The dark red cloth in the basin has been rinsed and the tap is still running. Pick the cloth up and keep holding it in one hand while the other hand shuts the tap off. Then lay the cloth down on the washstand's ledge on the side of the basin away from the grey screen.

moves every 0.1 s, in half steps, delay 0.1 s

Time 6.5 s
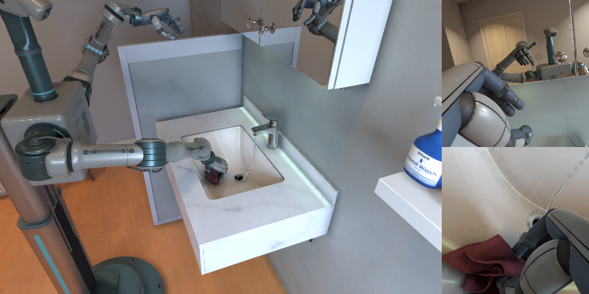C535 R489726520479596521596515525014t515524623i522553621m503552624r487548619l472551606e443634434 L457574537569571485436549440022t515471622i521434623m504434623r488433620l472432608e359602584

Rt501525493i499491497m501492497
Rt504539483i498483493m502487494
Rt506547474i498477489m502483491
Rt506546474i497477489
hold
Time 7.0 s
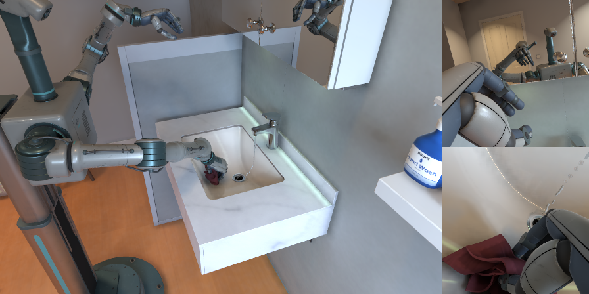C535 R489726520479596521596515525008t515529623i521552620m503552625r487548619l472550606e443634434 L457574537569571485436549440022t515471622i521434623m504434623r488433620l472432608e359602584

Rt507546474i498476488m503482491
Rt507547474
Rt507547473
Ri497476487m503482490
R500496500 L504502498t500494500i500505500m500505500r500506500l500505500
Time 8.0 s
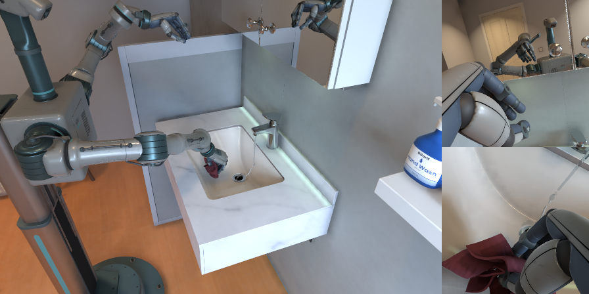C535 R489710520481596520596514525008t515530623i522553621m504553625r487548619l472550606e446622430 L469580532563577491435545438006t516463622i521442622m504442623r488443620l472440608e368592580

R505394490499504480500 L588546471507488518500t499496500i500499500m500505500l500505499
R506402470499506476500 L587550475507488518500t499495500i500504499m500505500r500503500l500505499
R509414448499504478500 L587552477507488518500i500503499m500504500
R510428430501504478500 L585554478507488518500t500497500i500498501l500501500
R512436417501504476500 L587558483507490516500i500502500
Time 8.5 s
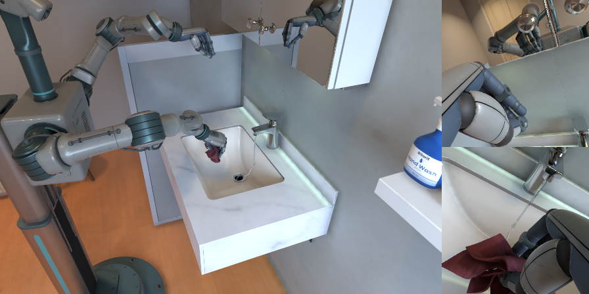C535 R491685510502598520598494520008t515531622i522554621m504554626r487548619l472550606e446602418 L492594526548588503435538434000t515457623i521444621m504448623r487448620l472446607e388578566

R513446411499506478500e490452425 L583560486506496508500i500502500
R513450411499506478500 L581562492504500502500i500504499
R511452410499504476500 L578564496502504498500t501494498m500502499e555526477
R511454410497504476500 L578568498502506498500t502483492i499507497m500505497e553534481
R510458416497504478500 L578568500502508496500t502483492e549536481
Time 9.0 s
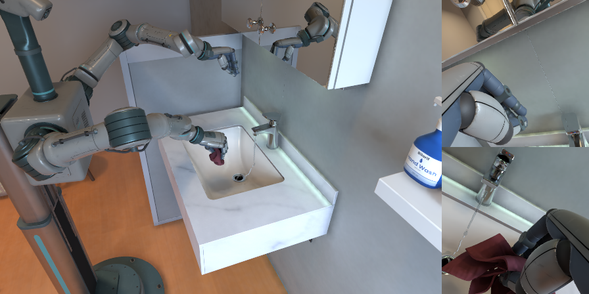C535 R495670485524595519595472516008t515532622i522555621m504555626r487549620l472550606e441590397 L513611523544589506434537435000t515455622i521446621m504449623r487448620l472446607e405582557

R510464426499504482500 L576568502502508496500t502488494i499505498m501503498e545536480
R507476450501504488500 L574570504502508496500t501497499i500502500m501501500e543538478
R503486472500502492500t506544474 L574570506502508494500t501498499i500501500e543540476
R503496488 L572572508502508494500e541544474
L570572510500506496500m500502499
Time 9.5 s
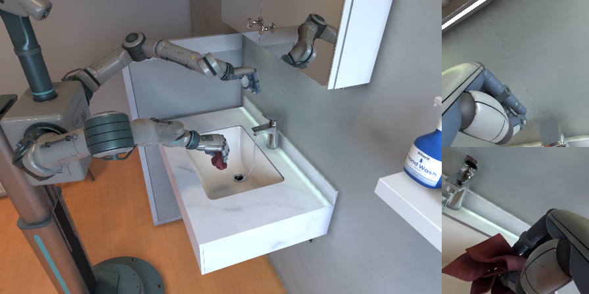C535 R497664473535592519592462514008t515532622i522555621m504555626r487549620l472550606e437587387 L534630524547588505430541441000t515455622i521445621m504449623r487448620l472446607e417592550

L558560509500506496500
L546546508502506496500
L530530508
L518518507i500502499
hold
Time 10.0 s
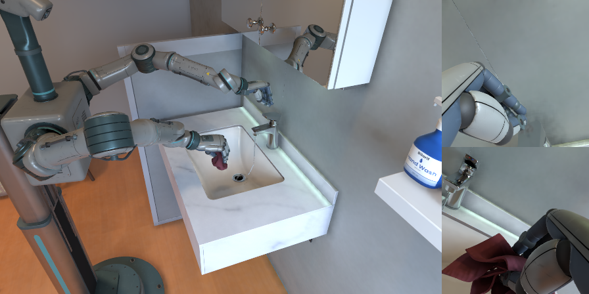C535 R497664473535592518592463514008t515532622i522555621m504555626r487549620l472550606e437587387 L545642525549587504429543444000t515455622i521445621m504449623r487448620l472446607e423600543

hold
hold
hold
L500504500
L498520496
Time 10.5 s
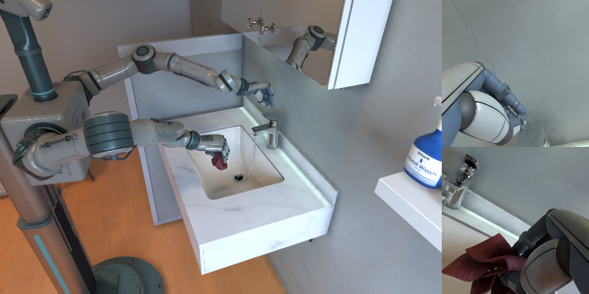C535 R497664473535592518592463514008t515532622i522555621m504555626r487549620l472550606e437587387 L545642525549587504429543444000t515455622i521445621m504449623r487448620l472446607e423600543

L496536494
L496538496
L498532498
L500526498e504518502
L500522498
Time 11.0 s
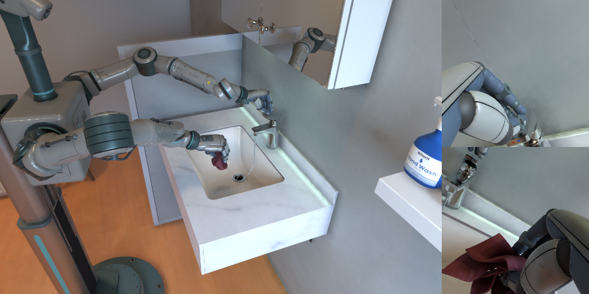C535 R497664473535592518592463514008t515532622i522555621m504555626r487549620l472550606e437587387 L544650524549587504429543444000t515455622i521445621m504449623r487448620l472446607e424603543

L500522500
L500520500r500501499
L500518500t501493497i499504499m500502499
Lt501492497
Lt501491497i500505499m500503499
